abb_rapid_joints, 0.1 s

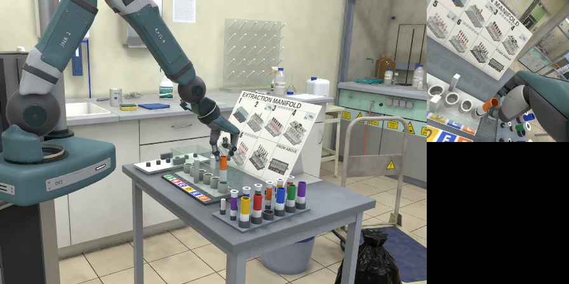R joints -53 20 124 -1 5, 352 414 126, -4 4 -100, 66 75 0, 8, tips 16 30 124, 15 61 125, 7 45 63. Torso joints 670. Base. Camera 827 -632 464, -43 87 -25, 89 45 3
MoveAbsJ [-52.7,20.3,123.8,-1.3,5.0], vmax, fine, tool0;
g_MoveTo 8.3;
Set_thumb [15.5,29.8,123.9];
Set_index [15.4,61.4,124.9];
Set_middle [6.9,44.8,62.6];
Set_torso [669.8];
Set_base [0.0,0.0,0.0];

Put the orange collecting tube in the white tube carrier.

MoveAbsJ [-52.5,20.9,123.3,-1.0,5.4], vmax, fine, tool0;
g_MoveTo 0.0;
Set_thumb [16.7,39.3,121.4];
Set_index [16.5,52.3,122.0];
Set_middle [6.9,44.9,62.6];
Set_base [-0.1,0.0,0.0];
